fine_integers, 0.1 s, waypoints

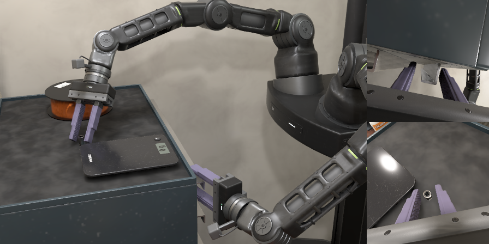R 776 60 129, 36 53 -77, 82 -57 0, 32. L 525 246 62, 34 -94 0, 0 0 100, 50. Camera 815 1257 665, -23 -89 -39, -97 26 -2
77604,5958,12940,-23827,-12518,-8599,3238,52480,24599,6232,15490,2733,2747,4958

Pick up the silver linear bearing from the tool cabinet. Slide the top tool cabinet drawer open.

77677,6048,12859,-23722,-12656,-8601,3238,52639,24562,6228,15535,2788,2693,4958
